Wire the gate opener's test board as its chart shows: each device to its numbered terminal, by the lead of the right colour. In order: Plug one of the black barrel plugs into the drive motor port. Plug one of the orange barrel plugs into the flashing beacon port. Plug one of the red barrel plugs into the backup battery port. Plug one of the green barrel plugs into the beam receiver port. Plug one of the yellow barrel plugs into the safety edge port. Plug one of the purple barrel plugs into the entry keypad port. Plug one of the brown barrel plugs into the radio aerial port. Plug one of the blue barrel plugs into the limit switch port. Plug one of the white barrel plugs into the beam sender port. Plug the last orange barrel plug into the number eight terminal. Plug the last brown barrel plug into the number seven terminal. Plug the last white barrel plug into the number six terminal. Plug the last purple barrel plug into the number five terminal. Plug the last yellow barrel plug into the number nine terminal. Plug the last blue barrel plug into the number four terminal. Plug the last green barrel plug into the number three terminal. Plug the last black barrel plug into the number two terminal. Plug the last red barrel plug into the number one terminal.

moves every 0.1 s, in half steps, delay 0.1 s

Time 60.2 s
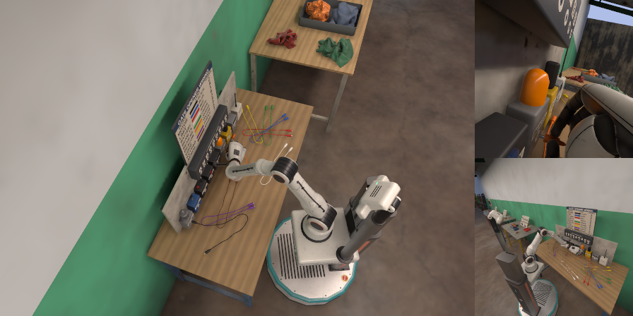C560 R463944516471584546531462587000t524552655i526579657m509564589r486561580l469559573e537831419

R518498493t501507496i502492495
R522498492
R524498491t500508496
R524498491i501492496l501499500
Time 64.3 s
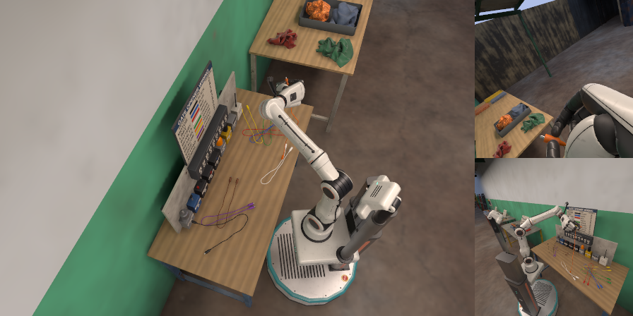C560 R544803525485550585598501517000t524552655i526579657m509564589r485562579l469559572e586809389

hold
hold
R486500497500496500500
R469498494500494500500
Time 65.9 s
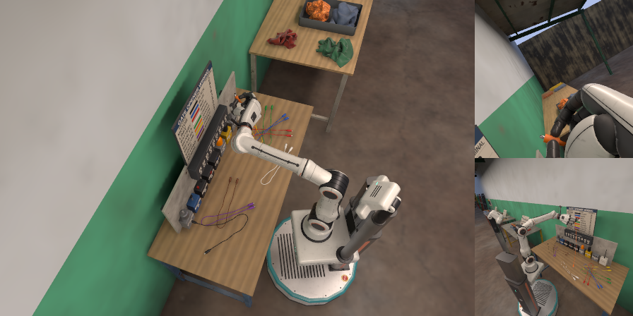C560 R483808503449535579578480560000t524552655i526579657m509564588r485562579l469559572e585809389

R459592418511460488500
R459594420509460487500
R461598421505462487500
R466602428503466486500
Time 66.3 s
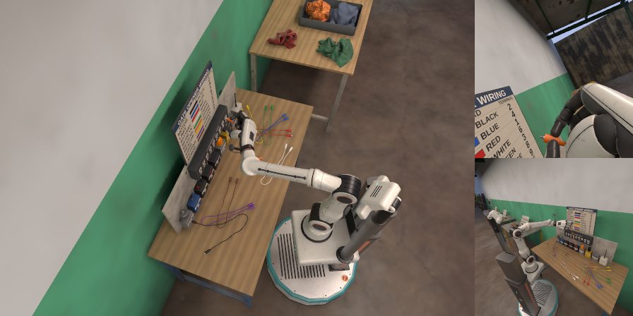C560 R472828485432533565556466575000t524552655i526579657m509564588r485562579l469559572e597810385

R478612459499474484500
R491622492496484481500
R507624524492494478500
R520620543490504478500
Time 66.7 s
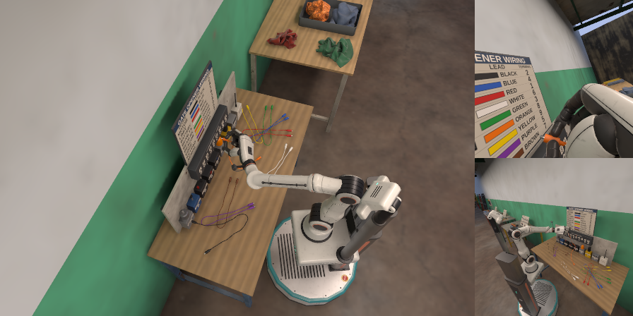C560 R466852475426541553537460584000t524552655i526580657m509564588r485562579l469559572e598810385

R526618552490510478500
R527616550491512476500
R525616550491512476500
R520618551490512478500
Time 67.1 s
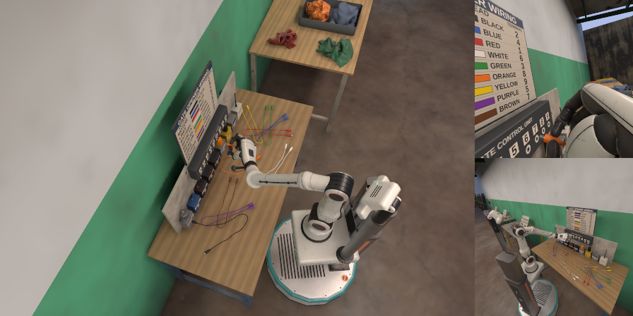C560 R471879485436557553534460585000t524552655i526580657m509564588r485562579l469559572e587809388

R518620553490512478500
R518618553490514478500
R518616553490514480500
R514614552489512482500
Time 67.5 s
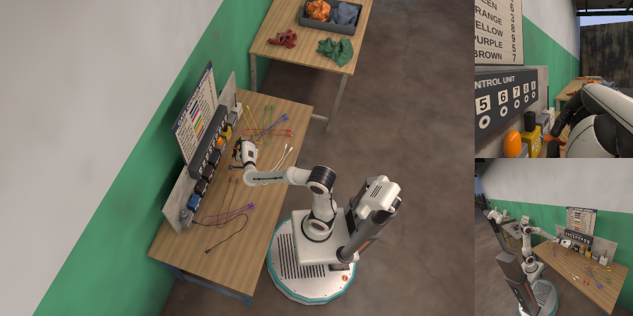C560 R476907497452570553535460585000t524552655i526580657m509564588r485562579l469559572e569811398

R506614552491510482500
R494610550493508484500
R478590540494506491500
R465566530497502495500
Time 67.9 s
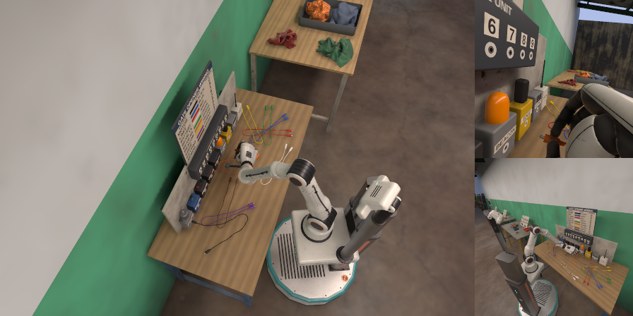C560 R477933508465579550536462585000t524552655i526580657m509564588r485562579l469559572e551820411

R470542518
R480524510500500498500
R489506504
R498500500t501510495i502490494
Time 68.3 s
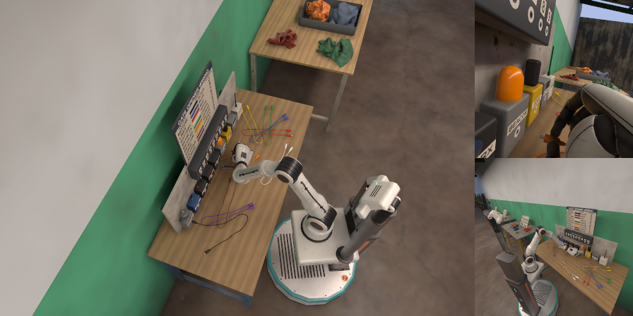C560 R471944513468581549535462586000t524552655i526580657m509564588r485562579l469559572e541827417

Rt501506497i501493497
Rt501505497i501494497
hold
hold
